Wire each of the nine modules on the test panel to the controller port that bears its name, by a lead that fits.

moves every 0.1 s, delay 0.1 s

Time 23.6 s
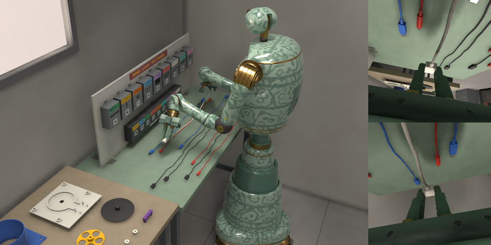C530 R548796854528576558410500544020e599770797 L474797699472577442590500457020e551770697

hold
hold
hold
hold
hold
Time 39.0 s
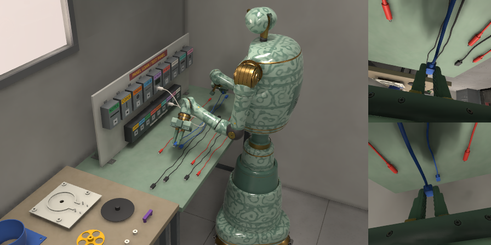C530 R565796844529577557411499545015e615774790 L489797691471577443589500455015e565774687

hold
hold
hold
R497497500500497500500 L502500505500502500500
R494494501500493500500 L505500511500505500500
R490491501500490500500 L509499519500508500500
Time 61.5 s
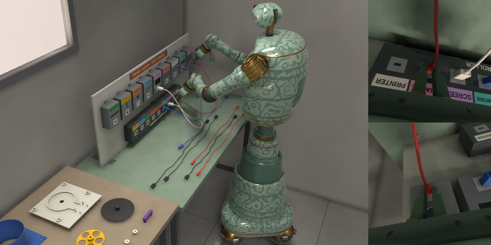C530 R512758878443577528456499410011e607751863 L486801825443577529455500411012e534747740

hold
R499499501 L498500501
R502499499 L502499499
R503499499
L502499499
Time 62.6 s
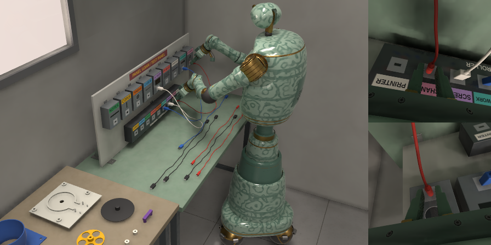C530 R513758878441576528456499410022e609752863 L487801825442576530455500411023e534748739

R501499500 L500499499e497497500
R504495498 L504495498
R509490495 L510490495
R518488491 L519489490
R525488487 L527488486500499500500
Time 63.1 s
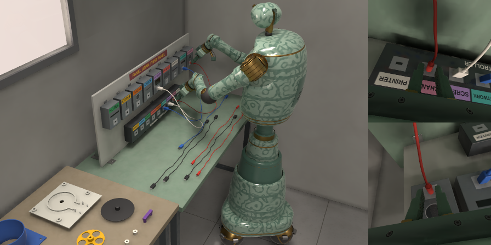C530 R515756877441576528456499410022e609752864 L489799824442576530455500411023e534749737

R529491486500505499500 L534490482499494500500
R530495486500510499500 L539493479500489500500e522521491
R529498488500514500500 L541496477500485500500e530523495
R528501489500517500500 L542498476500483500500e538524499
R527505490500517499500 L542498475500482500500e544523501
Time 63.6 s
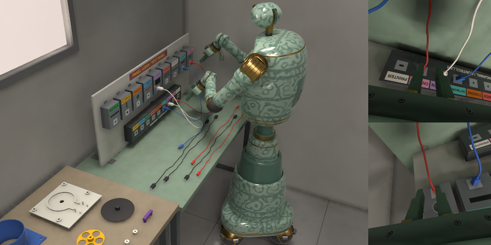C530 R531752870446576537442499419022e616758859 L510794812438576520470501404023e547762730

R527509492500517499500 L542499473499481500500e548520501
R526514495500518499500 L538500468499481500500
R524517497500518499500e510514477 L532500463500482501500
R522520498500518499500e512512481 L521501457500482501500e535512483
R520522499500517499500 L509502453499482500500e527510480
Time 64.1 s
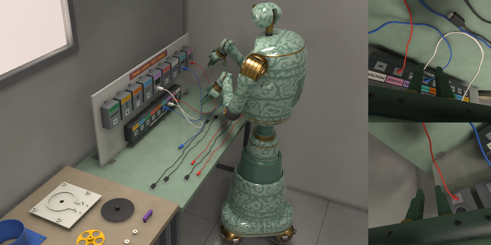C530 R544758867460576551421499439022e619765849 L528794797435576501500501400023e568770727

R518524501500517499500 L497503451499482500500e521508480
R517525502500517500500 L489503451499481500500e516505481
R516525503500517500500 L483503452500481500500e511503483
R515525504500517499500 L480503453500482500500e508503485
R514526503500517500500 L480503453499482500500e506502487
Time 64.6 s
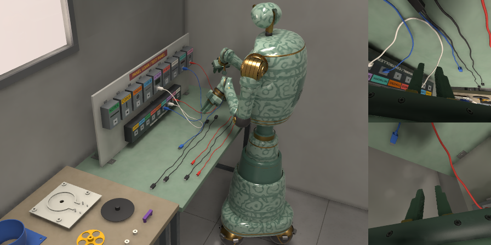C530 R555773868481577561404499471022e626770840 L525795769440576477536501407023e578774714

R514526503501517500500 L480503454499482500500e504501489
R514525504501517500500 L479504455500482500500e501501490
R514525504500517500500 L478506455500482500500e498501491
R513525503499517500500 L477508458500482500500e495500493
R514525502500517499500 L477510460499482500500e492499495
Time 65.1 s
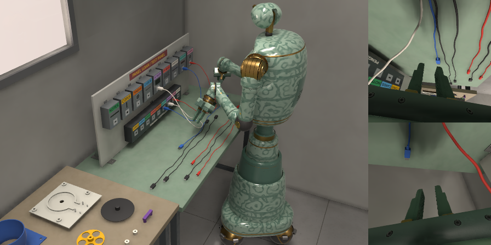C530 R562786870500577564400499501022e629772835 L514797746449577460563501422023e579775709

R514525503500517499500 L477511464499483500500e489499496
R513525503500516500500e498503483 L478512469500485500500
R512523502500514500500e497503483 L481512474500488500500
R511520501500513500500e496502486 L483511478500489500500
R509516501500511500500e496501488 L486510484500491500500
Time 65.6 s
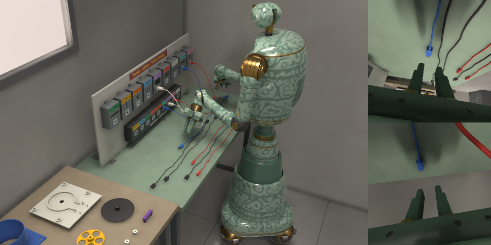C530 R569801872522577560406500534022e627774826 L501804726465576446584500446023e571774707

R507512501500508500500e496501491 L489508488500493500500
R505509501500506500500 L492505491500495500500
R504506501500504500500 L494503493500497500500
R502503500500502501500
hold
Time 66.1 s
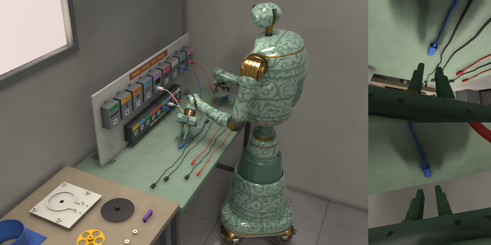C530 R572806873529577557411500545022e626774823 L496808721471576442589500455023e568773707

R500500500500500500500
L500500500
R500500500 L500501500
R501506502 L500506499500502500500
R502512504 L500512498501504500500
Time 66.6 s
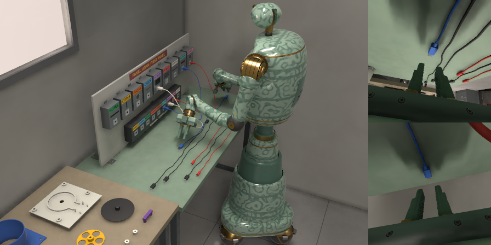C530 R572807873529577557411500546022e626774823 L496808721471576442589500455023e568773707

R502517504 L499516498501505500500
R501519503501500499500 L499518498500506500500
R501518502 L500518498
R501514501 L500515499
R501510500 L500511500
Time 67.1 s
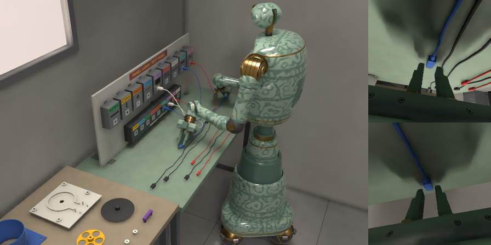C530 R573817874530576557411501546022e627773827 L496818720467577445585500448023e566773701

R500507500 L500507500
L500504500
hold
hold
R500500499500500500477 L500499500500500501477
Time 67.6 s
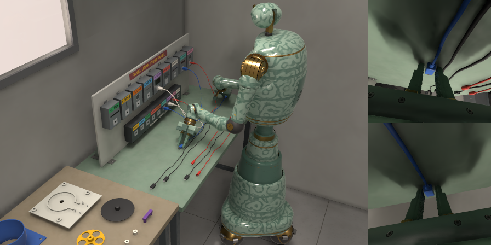C530 R573819874530576557411500546022e627773827 L496820720467577445586500448023e566773700

hold
hold
L501500500
R501499500 L501499500
R500493500e502499502 L501493500e499499498
R500484500 L501485501
